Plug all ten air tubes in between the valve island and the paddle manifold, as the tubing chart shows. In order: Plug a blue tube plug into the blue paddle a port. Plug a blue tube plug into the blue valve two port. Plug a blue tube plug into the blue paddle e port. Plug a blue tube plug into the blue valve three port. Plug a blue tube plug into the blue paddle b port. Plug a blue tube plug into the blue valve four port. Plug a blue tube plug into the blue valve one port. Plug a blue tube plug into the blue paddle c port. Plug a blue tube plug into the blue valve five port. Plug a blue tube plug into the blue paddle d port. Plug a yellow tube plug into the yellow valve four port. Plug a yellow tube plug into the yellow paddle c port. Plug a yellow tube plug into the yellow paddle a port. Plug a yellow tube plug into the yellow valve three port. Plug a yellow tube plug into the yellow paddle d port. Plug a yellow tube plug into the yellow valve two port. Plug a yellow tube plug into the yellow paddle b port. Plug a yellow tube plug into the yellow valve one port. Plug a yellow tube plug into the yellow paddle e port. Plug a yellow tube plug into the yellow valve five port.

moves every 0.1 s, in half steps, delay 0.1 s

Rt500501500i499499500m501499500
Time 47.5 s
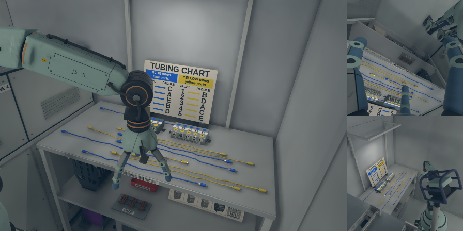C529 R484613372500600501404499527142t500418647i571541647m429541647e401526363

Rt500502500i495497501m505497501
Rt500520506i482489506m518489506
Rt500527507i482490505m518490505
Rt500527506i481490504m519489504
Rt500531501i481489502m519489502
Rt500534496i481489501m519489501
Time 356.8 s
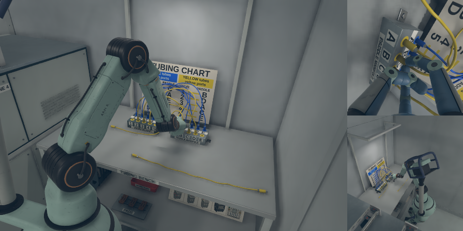C529 R519658500530556577530418548017t500528600i508505643m490506643e469545426

R501498503t500499500
R503488505t500500501
R503488505
hold
hold
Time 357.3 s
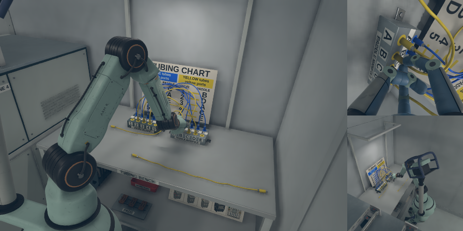C529 R520656501530557576531419549014t500528600i507499642m490501643e468544425

hold
Rt500501502i510506502m493504499
Rt500500499i509505501
Ri508505500m493505499
Ri509506503m494505502
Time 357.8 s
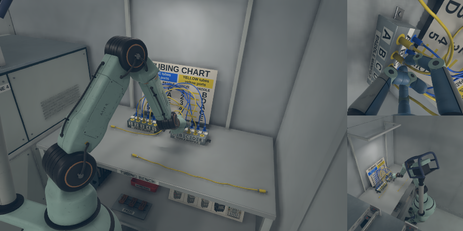C529 R520656501530557576531418549021t500528601i512503642m486504641e468544425

Ri503504504m499503504
Rt500500501i499503504m504501503
Ri498502503m505500502
Rt500500502m503501502
Ri499501501
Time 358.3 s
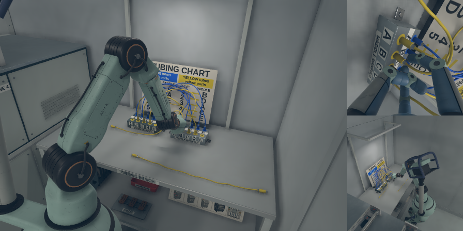C529 R520656501530557576531418549023t500528600i514506646m486507645e468544425

Rt500501502
Ri499501500
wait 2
R497498495
R493494487
R489492474
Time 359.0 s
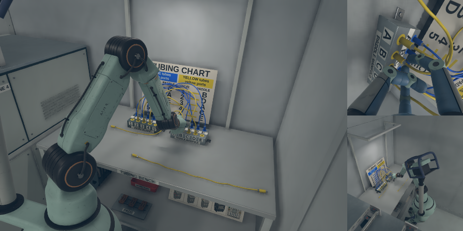C529 R519656500530557576531418549024t500529603i513507646m486508646e468543424

R485494462
R478492449
R475492438
R473492433
R471488437501500503500
